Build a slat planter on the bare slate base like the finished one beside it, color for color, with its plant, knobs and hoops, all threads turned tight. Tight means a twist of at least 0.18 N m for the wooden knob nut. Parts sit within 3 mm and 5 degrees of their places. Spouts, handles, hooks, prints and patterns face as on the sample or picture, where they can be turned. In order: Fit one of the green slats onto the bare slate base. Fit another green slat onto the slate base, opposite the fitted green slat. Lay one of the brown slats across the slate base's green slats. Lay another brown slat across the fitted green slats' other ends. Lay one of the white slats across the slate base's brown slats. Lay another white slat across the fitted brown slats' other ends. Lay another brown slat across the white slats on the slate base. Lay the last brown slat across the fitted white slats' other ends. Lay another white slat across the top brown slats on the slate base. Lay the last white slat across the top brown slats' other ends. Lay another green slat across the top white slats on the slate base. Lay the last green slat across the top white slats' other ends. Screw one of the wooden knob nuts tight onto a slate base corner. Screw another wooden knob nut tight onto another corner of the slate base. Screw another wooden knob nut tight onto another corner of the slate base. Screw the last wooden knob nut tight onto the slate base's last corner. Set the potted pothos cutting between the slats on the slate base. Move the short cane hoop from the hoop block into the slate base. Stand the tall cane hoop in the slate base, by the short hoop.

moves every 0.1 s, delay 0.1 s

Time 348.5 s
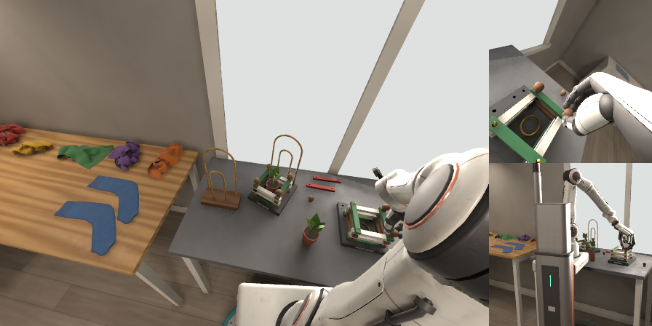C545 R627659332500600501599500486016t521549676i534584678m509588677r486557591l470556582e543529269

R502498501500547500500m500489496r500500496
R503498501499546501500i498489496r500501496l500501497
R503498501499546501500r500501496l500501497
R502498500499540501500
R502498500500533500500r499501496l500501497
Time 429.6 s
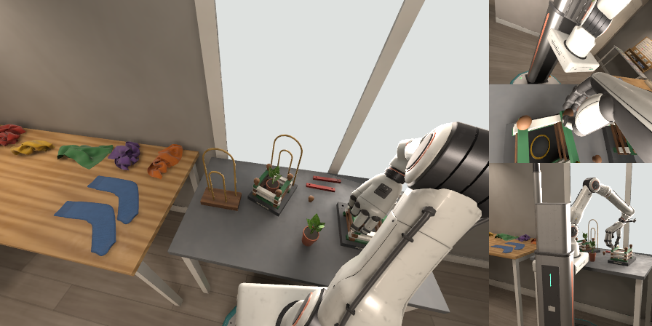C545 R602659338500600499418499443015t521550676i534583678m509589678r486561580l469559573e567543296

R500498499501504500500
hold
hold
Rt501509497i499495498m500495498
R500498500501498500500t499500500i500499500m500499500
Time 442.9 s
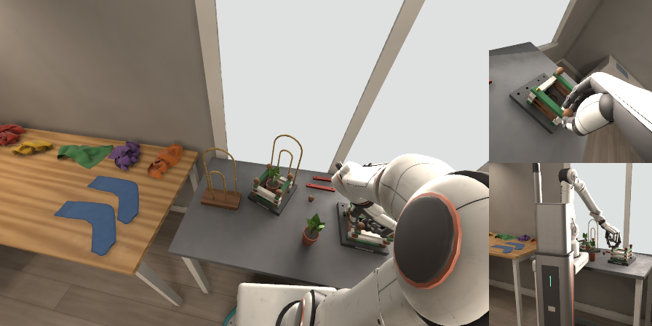C545 R600659339500600500600500495020t521547677i534586678m509589679r486557594l470555584e536529262

R500500500500514500500t501509497i499495498m499492498r500501497l500501497
R501500500500524500500t502515495i498493497m499490497r500500496l501500496
R501500501500535500500t502516495m500491496r500500496l501501496
R502499501500544500500t502517494i498492497m500491496r500500496l501501496
R502499501499547500500t502519494i498491497m500490496r499500496
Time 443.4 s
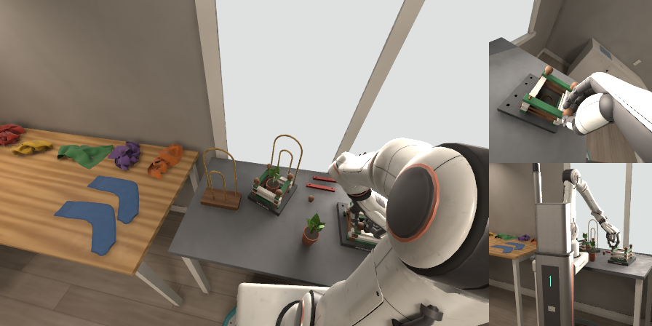C545 R601659339500600501591500459016t522549677i534584678m509588678r486557590l470556581e540530272

R502499501499548500500t502520493m499489495r499500496l500501497
R503499501500547501500r500501496l500501497
R503499500500547501500r500501496l500501497
R502498499500547500500
R502498499500547500500r500501496l500501497
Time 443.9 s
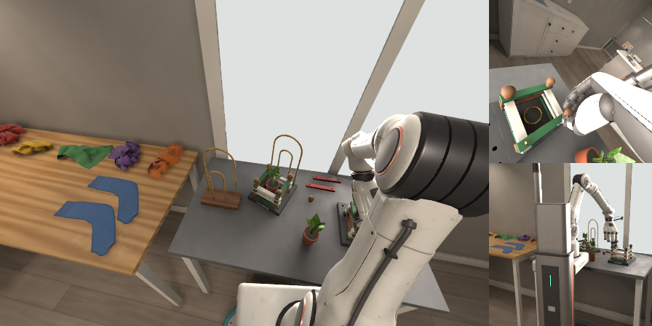C545 R602659339501600500524500403015t521550676i534584678m508588678r486558584l470558576e551537293

R502498499501548501500
R502498498501548501500
R501498498501548500500t502518494i498490497r499502499
R501498498501546500500
R501498498501536500500
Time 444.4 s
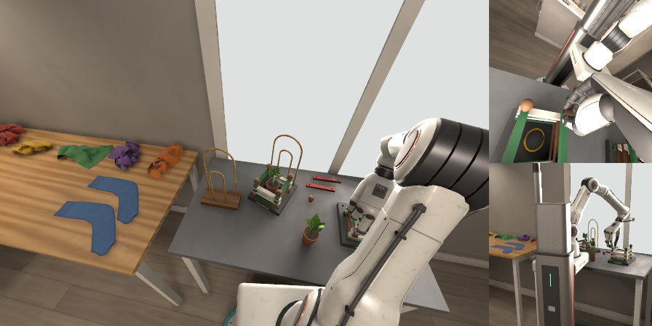C545 R602659338501600499437500422015t521550676i534584678m508589678r486559580l469559573e564543298

R500498498502524500500i498490496r500502499l500500499
R500498499502512500500
hold
hold
Rt501514496i498492498m500491497
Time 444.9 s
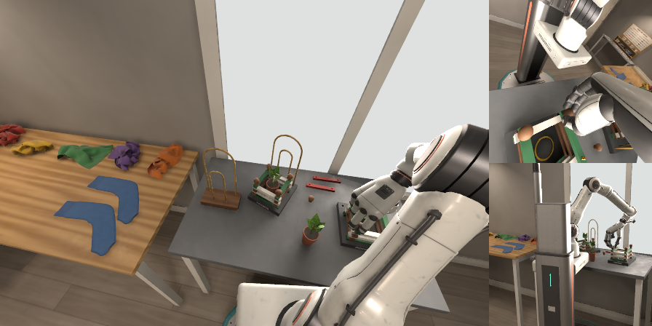C545 R603659338500600500411500454015t521550676i534584678m508589678r486561579l469559572e568542294

Rt500505499i499497499m500497499
R500498500500497500500t500499500i500501500m500501500
R500498500500493500500t500499500i500501500m500501500
R500499500500485500500t500498500i500501500m500502500
R500499501500476500500t500498500i500502500
R500500501500465500500t500494499i500505499m500504499r500499502l500499502
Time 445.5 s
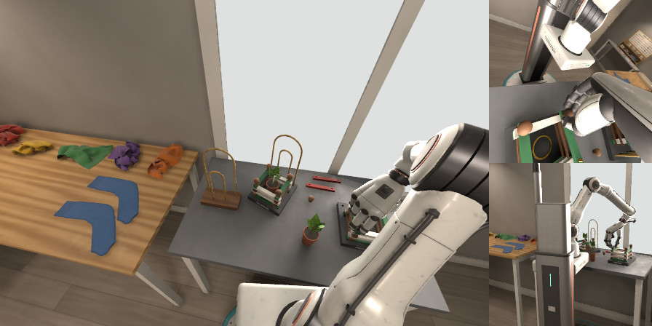C545 R603659338500600500418500443020t521548676i534587678m508591679r486561579l469559572e567542295

R499500501500456499500t500494500i500505499m500504499r500500505
R498500501500453499500r500497508l500499506
R498499501499451500500m501500500r500499504l502496506
R498499501499451500500m501497500r500496506l502498508
R498500501500452499500r500498507
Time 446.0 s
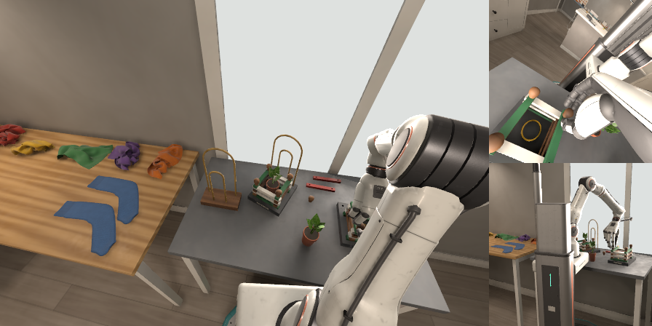C545 R602659339499600501483500401031t521541676i534592677m509595678r486559586l469557578e558540297

R498500500500451499500l500501504
R498499499500452499500l500500503
R497499499500452499500
R497499498500452499500
R497499498500452499500
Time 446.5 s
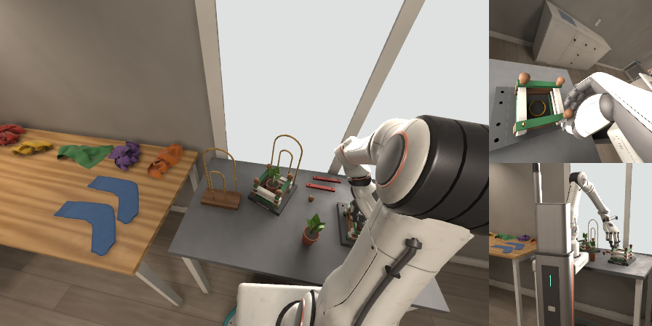C545 R602659340500600501561501421030t521541676i534592677m509593678r486557593l469556584e545532283

R497499498500454500500
R497500498500463500500
R498500498500474499500
R499500498500486499500
R500499499
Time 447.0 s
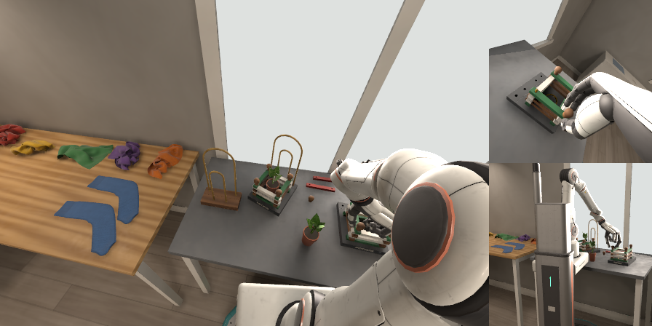C545 R600659339500600500600500492030t521541676i534592677m509593678r486557593l470555585e537529263

hold
hold
Rt500502500i500499500m500498500
Rt500504500i500497500m500495500
R500500500500501500500t500504500
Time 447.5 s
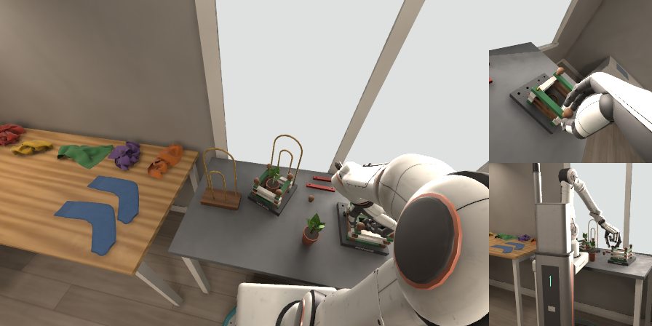C545 R600659339500600500600500496028t521542676i534592677m509592678r486557593l470555585e536529262

R500500500500502500500t500504500i500497500m499500500
R500500500500503500500t500504501i500497501
R500500500501505500500t500503501i500497501m500501500
R501500500501513500500t500504500i499496500
R501499500500523500500t500501499i499494500
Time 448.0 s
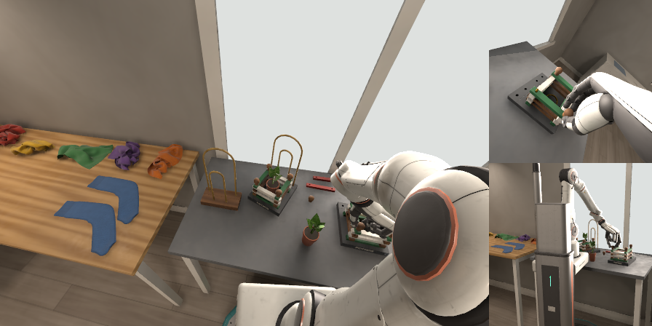C545 R600659339500600500600500491021t521547677i534588678m509591678r486557593l470555585e537529263

R502499501499535500500i500494500
R502500501499544500500t501508498i500497499m500497499
R502501501500548500500t502519495i499495497m499493497r500501497l501501497
R502500500500547501500t503527491i498492496m499489495r500500496l501501496
R502500499499547501500t502527491i498490496m499487495r500500496
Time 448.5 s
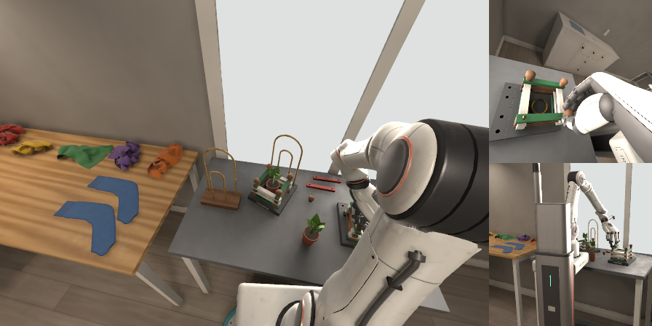C545 R601659340501600501565500424015t522550676i534583677m509590678r486557592l470556583e544532282

R502500498499548501500t502525491r500500496l501501496
R501500498500549501500r500500496
R501500498500548501500r500501496l501501497
R501500498500547501500r500501496l500501497
R500500498501546500500
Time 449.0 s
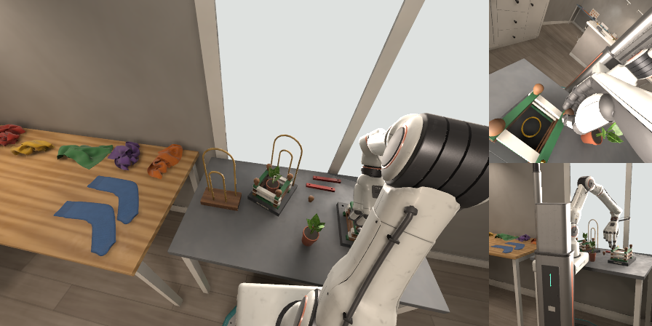C545 R602659339501600500489500401013t522552676i534582677m508591678r486557586l470557578e557540297

R499499498501539500500t501523491m500486494r499501496l500500497
R499499498501533501500r499501496l500501497
R499499499501529501500
R499499499501527500500
R498499500501521500500r500502499l500500499
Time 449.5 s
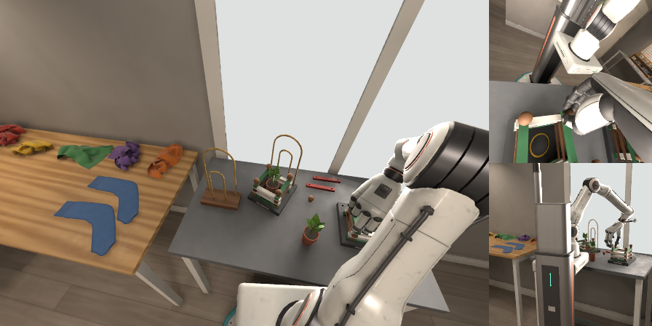C545 R603659338500600499422499438013t522552676i534583677m509591678r486559580l469559573e566543297

R498499500501514500500
R498499500501507500500
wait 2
Rt500518494i498493498m499489496
Rt500506498i499498499m500496499
R499499501501498499500t500499500i500501500m500501500
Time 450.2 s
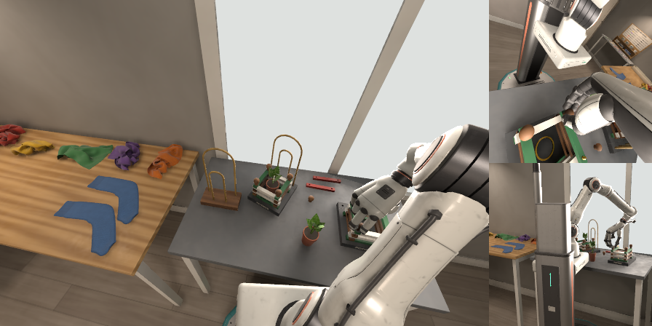C545 R603659338500600499411499454014t522552676i534582677m509591678r486560580l469559573e568542294

Rt500499500i500501500
R499499501500497500500t500498500i500502500m500502500
R499500501500494500500t499498500i500502500m500502500
R499500501501485500500t499494500i500505500m500505500r500499502l500499502
R499500501501475500500t499492500i499505500m500503500r500496504l500500504
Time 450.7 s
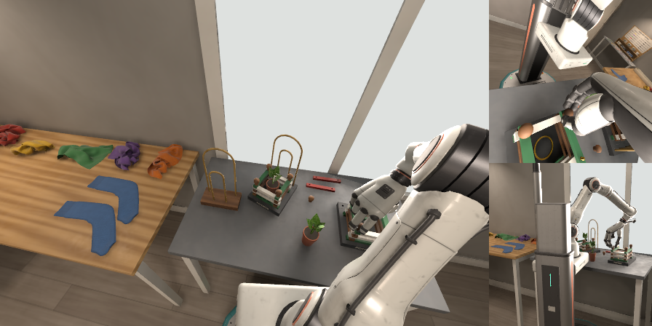C545 R603659338500600500413500450020t523549676i535586678m509593678r486560580l469559573e568543295

R499500501500464499500t499494500i499506500m500501500r500498508l501498504
R499500501500456499500i499503500m500497500r500499506l501498508
R499499501500452499500i500501500m500496500r500500504
R499499501499451499500i500499500r500500503l500500504
R498499500499451499500m500498500r500500503l501500502
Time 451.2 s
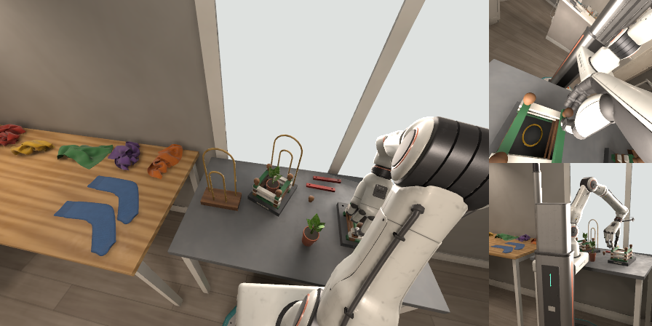C545 R602659339500600501456501410031t522542676i534593678m509595678r486558588l469556580e560541297

R499499500500452499500r500500503l501500502
R498499500500451500500r500500503
R498499500499452500500r500500503l500499501
R498499499499452499500l500499501
R498499499500451499500
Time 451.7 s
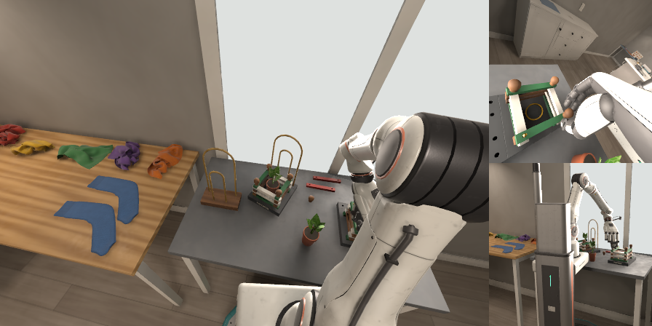C545 R602659340499600501544501410029t522541676i534592678m509592678r486557592l470556584e548534288

R498498498501452499500
R498499498501453499500
R497499498500462500500
R498499499500475500500
R499499500500487499500
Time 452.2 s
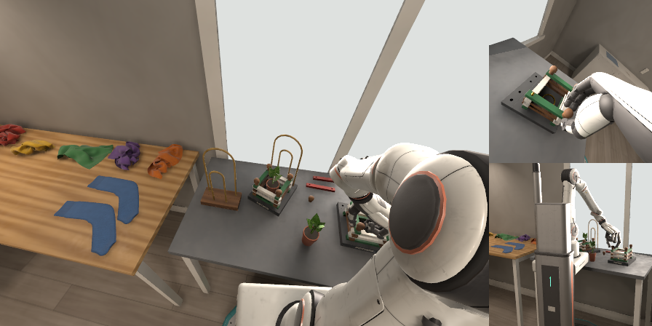C545 R601659339499600500598501483029t522541676i534592678m509592678r486557593l469555585e538529266

R499500499501496499500
hold
R500499500500500500500
R500499500
hold
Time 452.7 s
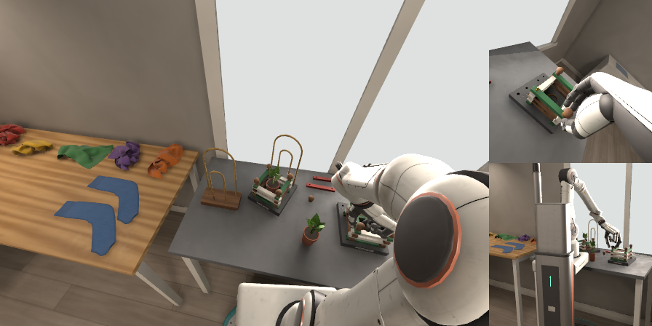C545 R600659339500600500600500495029t522541676i534592678m509592678r486557593l469555585e536529262

Rt500502500i500498500m500497500
Rt500504500i500496500m500495500
R500500500500501500500m500495500
Rt500504500i500496500m500499499
R500500500500501500500t500504500i500496500m500500499
R500500500500502500500i500496500
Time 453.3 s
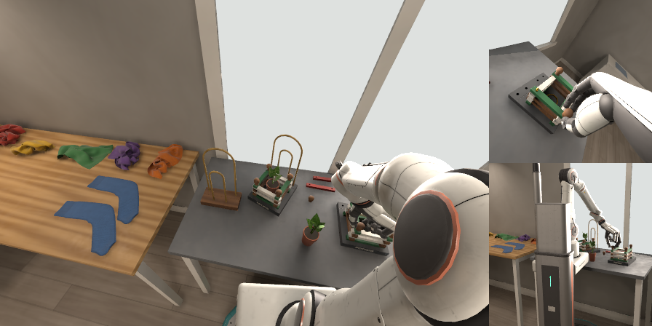C545 R600659339500600500600500494022t522545676i534588678m509589678r486557593l469555585e536529262

R500499500500504500500t499500500i500501500
R500499500500509500500t500508498i499497499m500495499r500500499l501500499
R500500500500514500500t502517494i498492497m499491496r500500496l501501496
R501500500500521500500t503525491i498488496m499487495
R501499501500526500500r500500496l501501496
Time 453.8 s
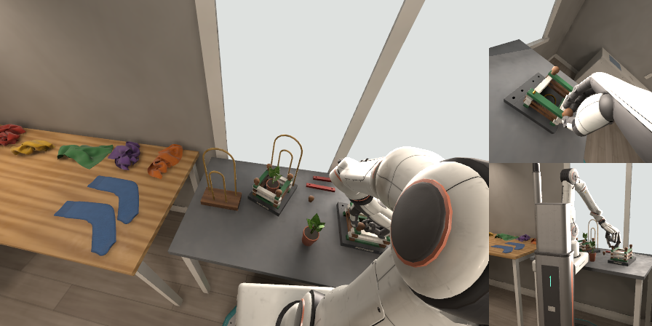C545 R600659339500600500598500480017t521548676i534586678m509588678r486557592l470556583e538529266

R501499501500528500500i498488496r500500496l501501496
R502499501500527500500r500500496
R502499501500527500500r500501496l500501497
R502499500500528500500t504523492r499501496l500500497
R502499500500528501500
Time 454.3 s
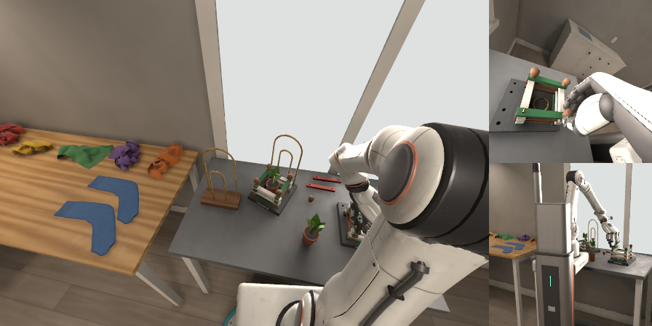C545 R601659339501600501575500434015t520549676i534584677m508588677r486557586l470557577e543531281

R502498500500528501500t505523492r499501496l500501497
R501498500500528500500
R501499500500528500500
R501499500500528501500i498490497r500502498l500501498
R501499500500527501500
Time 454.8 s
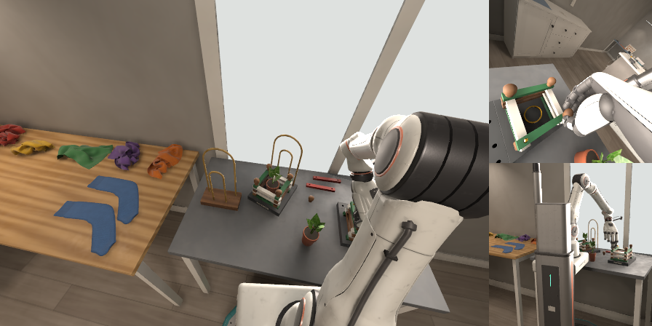C545 R602659339501600500531500405015t520550676i534584677m508588678r486558581l469559574e550536292

R501499500500521500500
R500499499500515500500t506522492m500486494r500502499
R499499499501508500500
hold
hold
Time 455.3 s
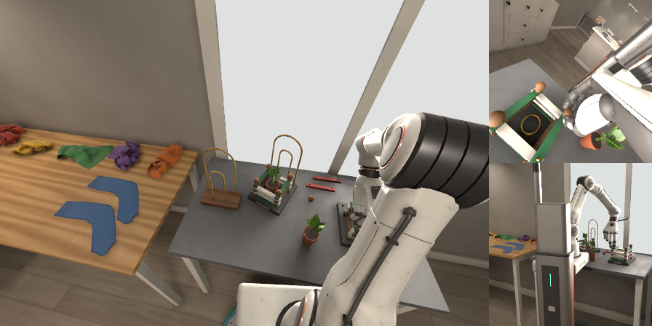C545 R602659339500600500497500400015t519550675i534583677m509589678r486561579l469559572e555539296

R500499500500504500500t507525491i497489496m499484493
R500499500500509500500t508528489i497487495m499482492
R500499499500515500500
R500498499500520500500t508528489
R500498499501519500500
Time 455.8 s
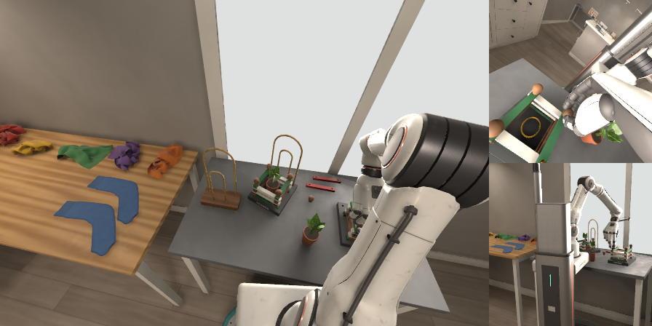C545 R602659339500600500487500401014t520551675i534583677m509589678r486561579l469559572e558540298

R500498500501514500500
R500498500501508500500
R499499500500503501500
hold
hold
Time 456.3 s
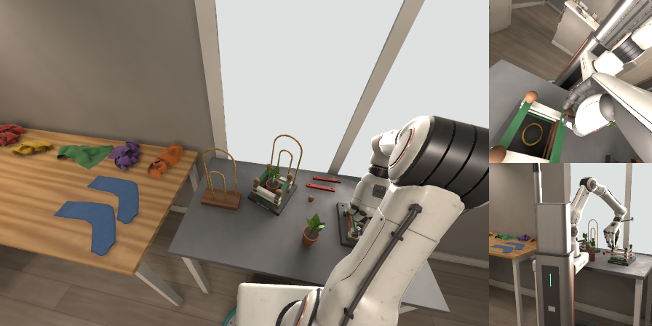C545 R603659339500600500462500407013t523551675i534583677m509590678r486561579l469559572e561542298

R498498500501504500500
R499498500501509500500
R499498500500515500500
R498498500500520500500t504527490i497487495m499479491
R498499500501519500500
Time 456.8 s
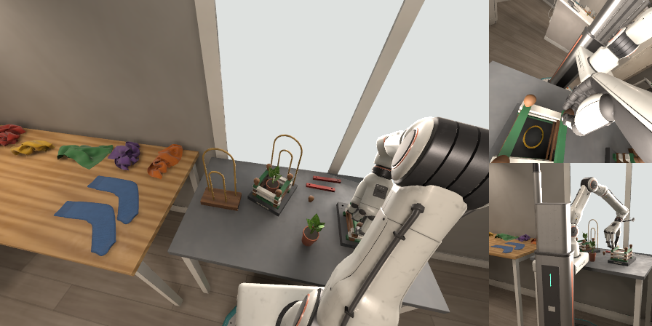C545 R603659339500600500451500413011t526553675i534581677m509590678r486561579l469559572e563542298

R498499501501514500500t497523491i498491497m499478490
R498498502501508500500t493518493m499477490
hold
Rt494521491i498492497m499481493
R499499502
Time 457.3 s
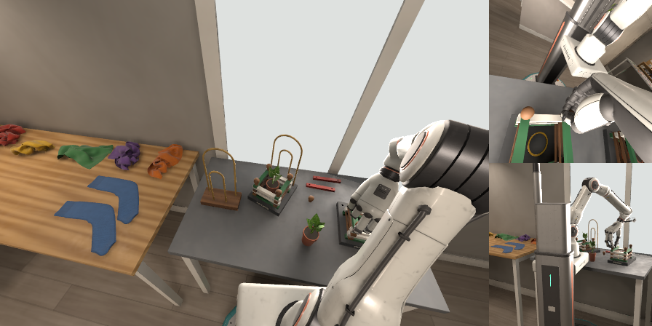C545 R603659338500600500433500426002t531559673i533576675m510589678r486561579l469559572e565543297

Rt495521491r499500500
Rt493512495i499497499m499486494r499499502l501499502
R499499502500499500500t491495500i501507501m499495497r500497509l501497508
Rt490483503i501514502m499502499r500498509l501498508
R499499502500498500500t490480503i501514502m500502499r500498511l501498509
R499499501500497500500t491482503l501499506
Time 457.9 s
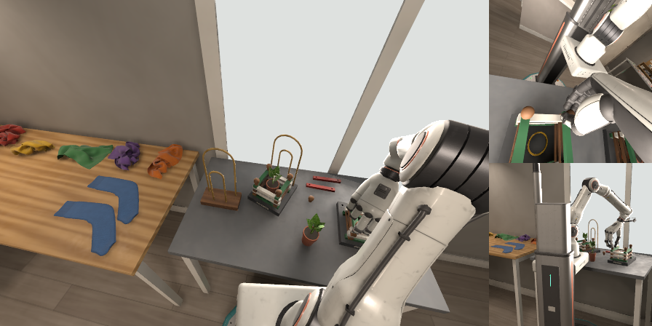C545 R603659339500600500433500426018t524550675i533586677m509592678r486559588l469557579e565543297

R499500500500495499500t498493501r500498504
R499500500501488499500t500500501r500499502
R499500500500480500500t501503500
R499499500500471500500
R499499500500465500500
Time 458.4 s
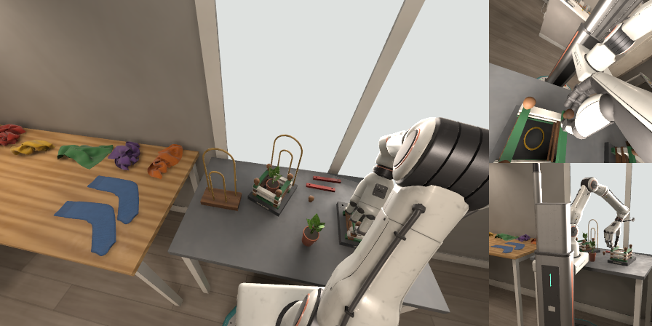C545 R602659339500600500454500411030t521540677i533592678m509592678r486557594l470556584e563542298

R499499500500470500500
R499500500499479500500
R499499500499489499500
R499499499
hold
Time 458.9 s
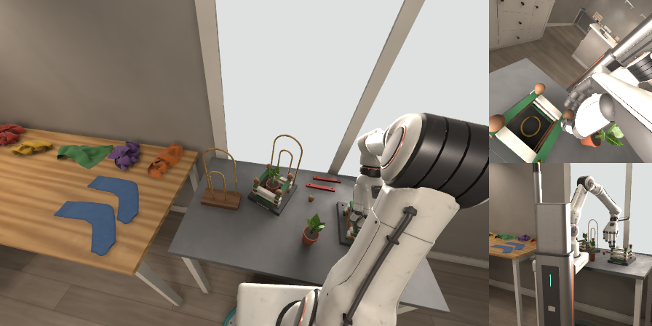C545 R602659339500600500493500400030t521541677i533592678m509592678r486557594l470556584e556540297

R500500499
Rt501503500i500498500m500498500
R498500501t501506500i500496500m500496500
R496499502i500496500m500496500
R496499501501501500500t500505500i500496500m500499500
R499499500501502500500t500505500i500496500m500501500
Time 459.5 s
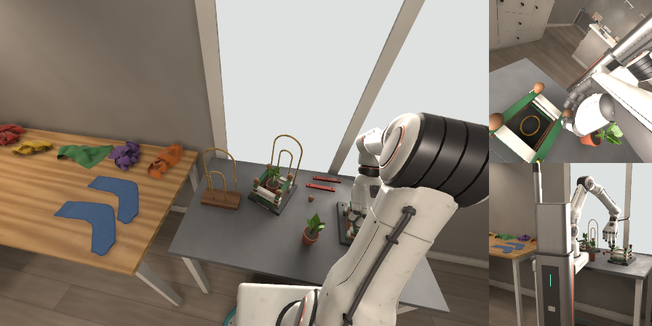C545 R601659340500600500492500400022t522546677i533588678m509590678r486557594l470556584e556540297

R500499500500502500500t500505500i500501500
R500500500500504500500t500505498i500497499m500496499
R500500499500509500500t502517494i499491497m499489496r500501497l500500497
R500499498500514501500t503527489i498484495m499484494r500500496l501500496
R500499499500519501500t503528489m499485494r500500496l501501496
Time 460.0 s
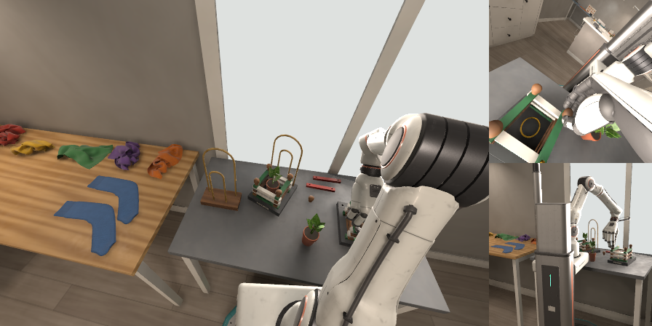C545 R601659340500600500481500402016t521550676i534586678m509589678r486557592l470556583e557540298

R500499499500524500500t503523491i497489496m500488495r500500496l501501496
R500499498500526500500t505520493i497491497m500489496r500500496l501501496
R500499498501526500500t507522492i497491497m499488495r500501496
R500498499501521500500t509526491i497489496m499486494r500501496l500501497
R499498499501515500500t510529489i497488495m499485493r500501496l500501497
